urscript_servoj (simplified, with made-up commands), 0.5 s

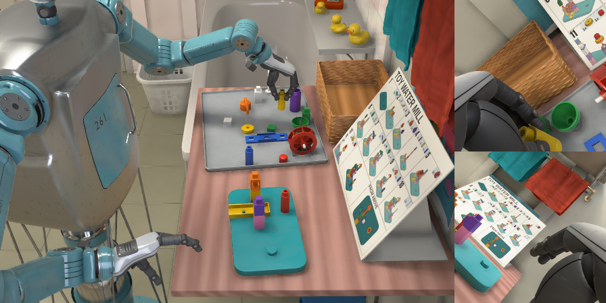R joints 46 74 -118 131 -79 -59 125, 310 -206 99, 60 30 -74, 66 34 67, 96, tips 15 -12 123, 21 106 124, 4 106 125. L joints 12 43 3 109 28 -81 29, 469 438 132, 0 0 -100, -94 -34 0, 13, tips 15 -32 124, 22 -58 125, 4 -61 125. Torso joints 397. Base. Camera 578 -925 930, -16 79 -59, 98 18 -4
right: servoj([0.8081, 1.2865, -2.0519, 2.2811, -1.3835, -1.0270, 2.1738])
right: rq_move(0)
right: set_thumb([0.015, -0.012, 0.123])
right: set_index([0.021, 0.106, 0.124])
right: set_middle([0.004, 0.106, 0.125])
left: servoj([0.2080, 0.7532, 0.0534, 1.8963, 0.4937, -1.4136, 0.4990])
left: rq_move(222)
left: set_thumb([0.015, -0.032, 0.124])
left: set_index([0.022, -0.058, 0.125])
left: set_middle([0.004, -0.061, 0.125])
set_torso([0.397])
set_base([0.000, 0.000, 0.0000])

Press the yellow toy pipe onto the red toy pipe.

left: servoj([0.4062, 0.6663, -0.2188, 1.9819, 0.6222, -1.4514, 0.2884])
left: rq_move(255)
left: set_thumb([0.018, -0.057, 0.114])
left: set_index([0.020, -0.042, 0.119])
left: set_middle([0.004, -0.052, 0.121])
